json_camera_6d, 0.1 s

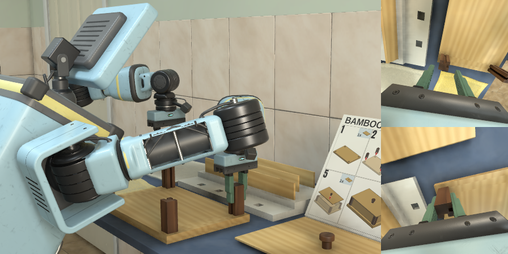R 120 184 1475, 2 99 17, -82 11 -56, 30. L -71 66 1727, 3 99 17, -82 12 -56, 50. Base. Camera 503, -2 -99 -17
{"right": {"position": [0.120, 0.184, 1.475], "rotation": [0.572, 0.123, -0.811, -0.820, 0.113, -0.561], "gripper": 0.030}, "left": {"position": [-0.071, 0.066, 1.727], "rotation": [0.569, 0.121, -0.813, -0.822, 0.118, -0.558], "gripper": 0.050}, "base": [0.000, 0.000, 0.000]}

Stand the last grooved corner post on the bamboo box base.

{"right": {"position": [0.120, 0.186, 1.476], "rotation": [0.572, 0.121, -0.811, -0.820, 0.110, -0.562], "gripper": 0.000}, "left": {"position": [-0.071, 0.066, 1.728], "rotation": [0.569, 0.121, -0.813, -0.822, 0.117, -0.558], "gripper": 0.050}, "base": [0.000, 0.000, 0.000]}
